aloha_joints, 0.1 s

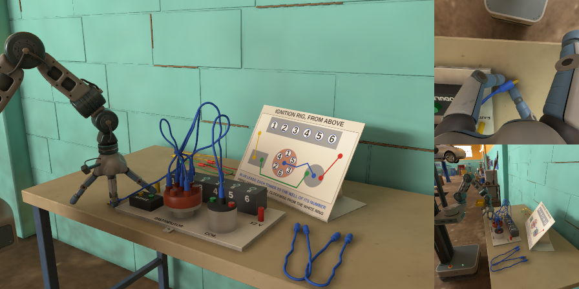R joints -56 76 31 114 1 33 -76, 496 7 6, 2 -2 -100, 57 82 0, 19, tips 0 -19 157, 124 0 138, 0 19 157, -124 0 138. Torso joints 575. Base. Camera -203 -1076 529, 71 65 -27, 67 -74 -2
[-0.969, 1.325, 0.539, 1.993, 0.009, 0.584, -1.326, 0.12, 0.000, -0.019, 0.157, 0.124, 0.000, 0.138, 0.000, 0.019, 0.157, -0.124, 0.000, 0.138, 0.575, 0.000, 0.000, 0.000]

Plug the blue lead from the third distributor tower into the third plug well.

[-0.969, 1.325, 0.540, 1.993, 0.009, 0.583, -1.326, 0.08, 0.000, -0.014, 0.157, 0.124, 0.000, 0.138, 0.000, 0.015, 0.157, -0.124, 0.000, 0.138, 0.575, 0.000, 0.000, 0.000]
